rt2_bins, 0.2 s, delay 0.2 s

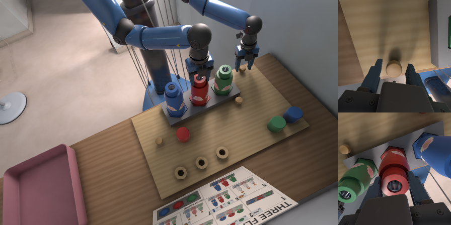R 425 69 199, 0 0 -100, -18 -98 0, 54. L 375 349 47, 16 -6 -99, -36 -93 0, 51. Base. Camera 824 -145 829, -45 5 -89, 40 90 -15

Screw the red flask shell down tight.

0 128 128 128 128 128 114 126 128 128 128 128 128 128 116 128 128 128
